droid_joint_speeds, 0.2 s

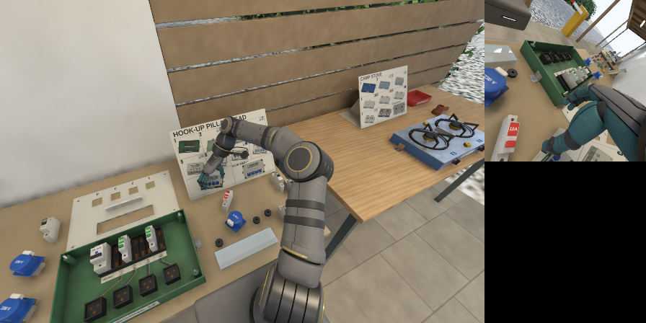R joints 46 56 59 78 -10 75 -101, 500 12 149, 2 0 -100, -25 97 -1, 64, tips 12 1 105, 18 78 106, 4 78 105. Torso joints 576. Base. Camera 14 123 731, 64 -30 -70, -43 -90 0

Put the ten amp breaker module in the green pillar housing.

[-0.17, 0.29, -0.07, -0.36, -0.41, 0.71, -0.98, 0.20, 0.000, 0.000, 0.000, 0.000, 0.000, 0.000, 0.000, 0.000, 0.000, 0.000, 0.000, 0.000, 0.00]
